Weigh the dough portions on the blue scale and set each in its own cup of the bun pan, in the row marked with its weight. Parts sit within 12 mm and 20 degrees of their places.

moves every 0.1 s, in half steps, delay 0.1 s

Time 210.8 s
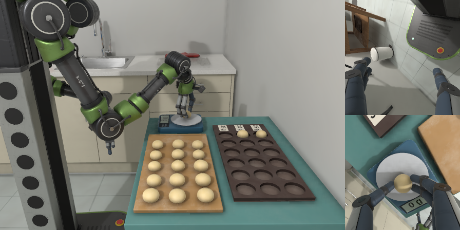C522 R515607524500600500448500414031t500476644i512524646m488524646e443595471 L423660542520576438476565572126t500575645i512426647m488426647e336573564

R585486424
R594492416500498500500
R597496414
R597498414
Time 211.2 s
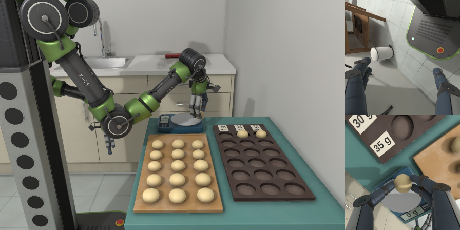C522 R531605511500600500449500414029t500477644i512523646m488524646e453591468 L423660541520576438476565572126t500575645i512426647m488426647e336573564

R597498414
R597498414
R597498414
R593508418
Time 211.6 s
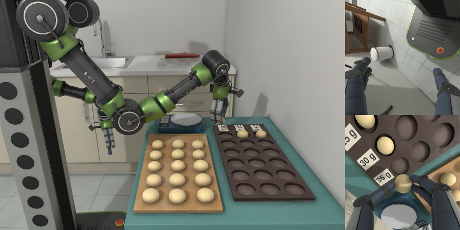C522 R547605497499600500449500414029t500477644i512523646m488523646e462587465 L423660541520576438476565572126t500575645i512426647m488426647e336573564

R588520424
R570538437
R549554456
R526556475
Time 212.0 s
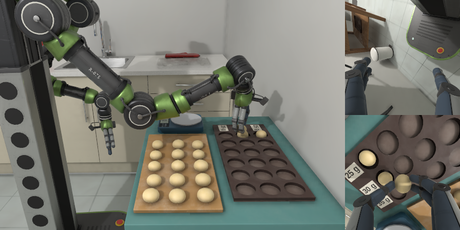C522 R563608483499600500449500414028t500477644i512522646m488523646e473579460 L423660541520576438476565572126t500575645i512426647m488426647e336573564

R509544490
R502526496
hold
hold
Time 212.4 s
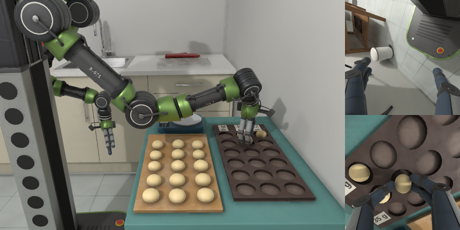C522 R567617480500600500449500414028t500477644i512522646m488523646e474579458 L423660541520576438476565572126t500575645i512426647m488426647e336573564

hold
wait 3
R497496503
Rt500506499i500494499m500493498
hold
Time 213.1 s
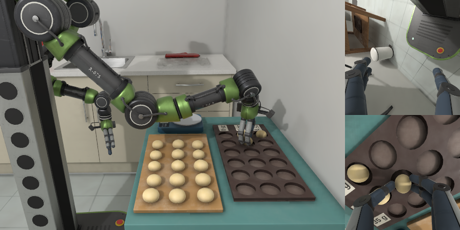C522 R567617480500600500449500414028t500477644i512522646m488523646e473579458 L423660541520576438476565572126t500575645i512426647m488426647e336573564

hold
hold
R499498498t500505499i500496499m500495499
R499496498t500502500i500499500m500498500
R499494498t500499500i500501500m500501500
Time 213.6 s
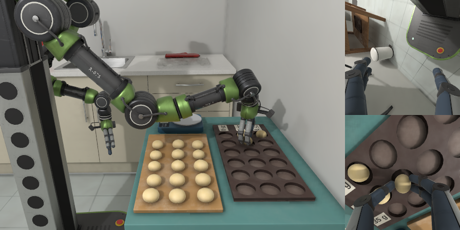C522 R567617480500600500449500414028t500477645i512522646m488522646e473579458 L423660541520576438476565572126t500575645i512426647m488426647e336573564

R497492500t500498500i500502500m500502500
R497480500t500497500i500504500m500504500
R492466499t500496500i500505500m500504500
R477450498t500488500i500513500m500512500
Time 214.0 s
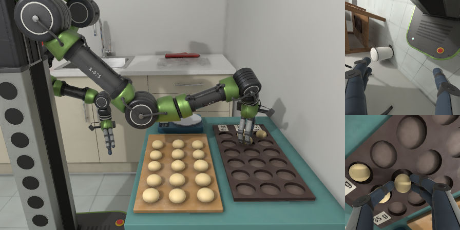C522 R567615480500600500449500414033t500474645i512524646m488525646e474579458 L423660541520576438476565572126t500575645i512426647m488426647e336573564

R461444496t500488500i500512500m500511500
R441452495m500509500
R427466493
R413482492500502500500
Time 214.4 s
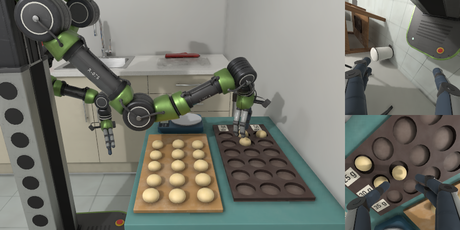C522 R561607480500600500449500414055t500463645i512535646m488535646e471581458 L423660541520576438476565572126t500575645i512426647m488426647e336573564

R406492493
R400498492501502502500
R396498491500502503500
R390500490500504503500
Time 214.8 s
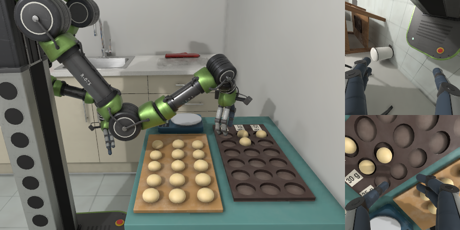C522 R544605478501600500448501414058t500462645i512537646m488537646e459590457 L423660541520576438476565572126t500575645i512426647m488426647e336573564

R387500490
R383500491
R382500489500502500500
R390502490
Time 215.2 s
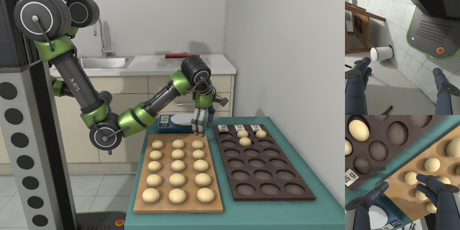C522 R524605477500600500447500415058t500462645i512537646m488537646e443597456 L423660541520576438476565572126t500575645i512426647m488426647e336573564

R404506491
R430510494500502503500
R452514496
R475514498
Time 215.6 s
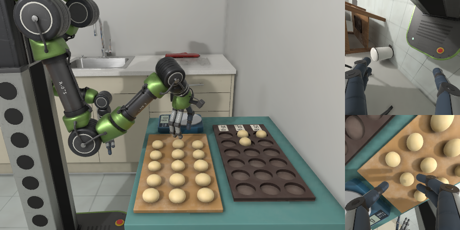C522 R505606475501600500446500416058t500462645i512537646m488537646e425601454 L423660541520576438476565572126t500575645i512426647m488426647e336573564

R489510499
R497506500
hold
hold
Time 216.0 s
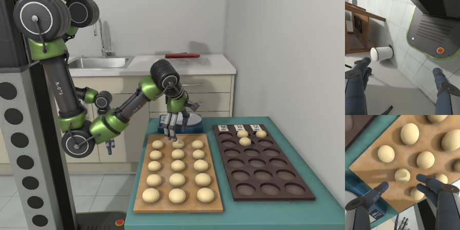C522 R503608475500600500445500416058t500462645i512537646m488537646e423602454 L423660541520576438476565572126t500575645i512426647m488426647e336573564

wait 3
R500500500
hold
hold
R500516500t500505500i500495500m500495500
R502530499
